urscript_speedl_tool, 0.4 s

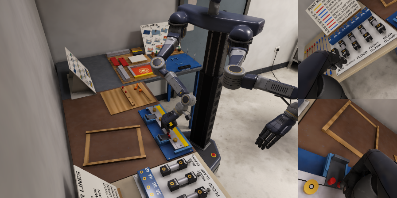R 105 940 929, 1 100 -2, -99 1 -15, 0, tips 21 43 81, 19 40 121, 7 44 75, -10 40 67, -22 39 60. L 531 740 677, 0 100 0, 91 0 42, 96, tips 15 12 123, 21 -106 124, 4 -106 125, -13 -107 122, -28 -104 102. Base. Camera 1014, -1 60 80, 100 1 0

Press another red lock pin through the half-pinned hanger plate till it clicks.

speedl(in_tool([-0.012, 0.013, -0.001, 0.00, 0.00, 0.00]), a=5) # right
rq_move(255) # right
set_thumb([0.000, 0.000, 0.000]) # right
set_index([-0.001, 0.013, 0.002]) # right
set_middle([0.000, 0.000, 0.000]) # right
set_ring([0.000, 0.000, 0.000]) # right
set_little([0.000, 0.000, 0.000]) # right
speedl(in_tool([0.000, -0.001, 0.000, 0.00, 0.00, 0.00]), a=5) # left
rq_move(0) # left
set_thumb([0.000, 0.000, 0.000]) # left
set_index([0.000, 0.000, 0.000]) # left
set_middle([0.000, 0.000, 0.000]) # left
set_ring([0.000, 0.000, 0.000]) # left
set_little([0.000, 0.000, 0.000]) # left
set_base([0.000, 0.000, 0.000])
